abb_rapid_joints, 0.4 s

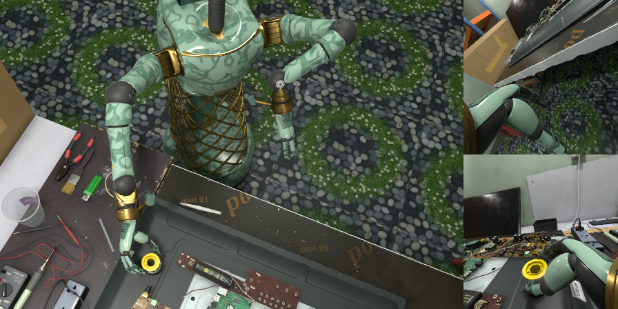R joints 138 34 -8 78 -49 10 90, 573 -385 75, 70 41 -58, 52 -85 3, 38, tips 13 13 104, 18 64 105, 3 64 105. L joints 131 32 61 133 73 68 -76, 365 81 12, 0 0 -100, -100 0 0, 81, tips 13 10 103, 18 -89 104, 3 -89 105. Torso joints 448. Camera 880 -353 1244, -39 21 -90, 39 92 5
T_ROB_R: MoveAbsJ [138.1,33.7,-8.4,77.7,-49.3,9.7,89.6], vmax, fine, tool0;
T_ROB_R: g_MoveTo 38.2;
T_ROB_R: Set_thumb [12.8,13.5,104.4];
T_ROB_R: Set_index [17.8,64.5,105.2];
T_ROB_R: Set_middle [3.4,64.2,105.2];
T_ROB_L: MoveAbsJ [130.7,31.6,61.2,132.9,73.2,68.5,-76.2], vmax, fine, tool0;
T_ROB_L: g_MoveTo 80.6;
T_ROB_L: Set_thumb [12.7,10.3,103.3];
T_ROB_L: Set_index [17.8,-89.0,104.3];
T_ROB_L: Set_middle [3.5,-89.5,105.3];
Set_torso [447.7];

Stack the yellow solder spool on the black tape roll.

T_ROB_R: MoveAbsJ [137.7,33.8,-8.1,77.3,-49.4,9.6,89.7], vmax, fine, tool0;
T_ROB_R: g_MoveTo 43.8;
T_ROB_R: Set_thumb [13.2,9.7,104.6];
T_ROB_R: Set_index [17.6,68.0,105.3];
T_ROB_R: Set_middle [3.4,67.3,105.2];
T_ROB_L: MoveAbsJ [130.7,31.4,61.2,132.7,73.3,68.5,-76.3], vmax, fine, tool0;
